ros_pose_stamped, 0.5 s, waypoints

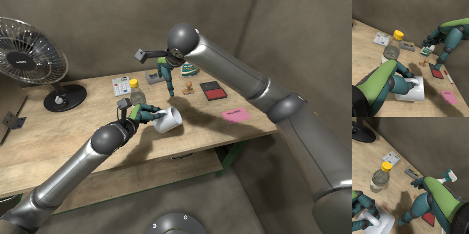R 575 0 212, 0 0 -100, 95 30 0, 96, tips 15 -12 123, 21 106 124, 4 106 125, -13 107 122, -28 104 102. L 487 28 141, 29 -84 -47, -91 -39 13, 0, tips 14 -41 123, 23 -51 125, 6 -49 123, -10 -43 56, -22 -41 51. Camera 126 -5 565, 62 -4 -78, -7 -100 0
right_pose: {position: {x: 0.5746, y: -0.0003, z: 0.2122}, orientation: {x: -0.590, y: -0.807, z: 0.000, w: 0.000}}
right_gripper: {position: 0.0960}
right_thumb: {thumb_x: 0.0149, thumb_y: -0.0120, thumb_z: 0.1231}
right_index: {index_x: 0.0211, index_y: 0.1056, index_z: 0.1242}
right_middle: {middle_x: 0.0039, middle_y: 0.1063, middle_z: 0.1253}
right_ring: {ring_x: -0.0126, ring_y: 0.1067, ring_z: 0.1216}
right_little: {little_x: -0.0282, little_y: 0.1043, little_z: 0.1022}
left_pose: {position: {x: 0.4874, y: 0.0280, z: 0.1409}, orientation: {x: 0.731, y: -0.444, z: 0.399, w: 0.329}}
left_gripper: {position: 0.0000}
left_thumb: {thumb_x: 0.0144, thumb_y: -0.0406, thumb_z: 0.1234}
left_index: {index_x: 0.0230, index_y: -0.0507, index_z: 0.1254}
left_middle: {middle_x: 0.0061, middle_y: -0.0492, middle_z: 0.1229}
left_ring: {ring_x: -0.0099, ring_y: -0.0428, ring_z: 0.0558}
left_little: {little_x: -0.0217, little_y: -0.0414, little_z: 0.0512}

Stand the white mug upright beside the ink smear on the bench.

right_pose: {position: {x: 0.5744, y: -0.0002, z: 0.2122}, orientation: {x: -0.590, y: -0.807, z: 0.000, w: 0.000}}
left_pose: {position: {x: 0.5070, y: -0.0113, z: 0.1273}, orientation: {x: 0.719, y: -0.406, z: 0.443, w: 0.349}}
left_thumb: {thumb_x: 0.0174, thumb_y: -0.0496, thumb_z: 0.1205}
left_index: {index_x: 0.0214, index_y: -0.0436, index_z: 0.1226}
left_middle: {middle_x: 0.0055, middle_y: -0.0465, middle_z: 0.1220}
left_ring: {ring_x: -0.0101, ring_y: -0.0426, ring_z: 0.0558}
left_little: {little_x: -0.0210, little_y: -0.0406, little_z: 0.0519}
